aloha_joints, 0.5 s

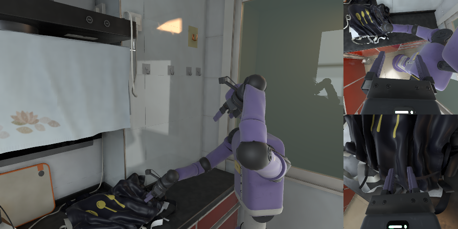R joints 39 25 -46 82 7 -62 -127, 498 -146 906, 70 -11 -70, -15 -99 0, 28. L joints 122 46 -34 113 -51 98 36, 191 79 1369, 31 -66 -68, -88 -47 6, 68. Torso joints 430. Camera 417 833 1506, -4 -98 -17, -100 4 1
[2.125, 0.805, -0.595, 1.975, -0.886, 1.718, 0.630, 1.00, 0.682, 0.430, -0.809, 1.429, 0.115, -1.088, -2.219, 0.41, 0.430]

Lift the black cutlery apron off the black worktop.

[2.124, 0.806, -0.594, 1.976, -0.886, 1.717, 0.629, 1.00, 0.698, 0.409, -0.817, 1.376, 0.122, -1.055, -2.232, 0.41, 0.430]
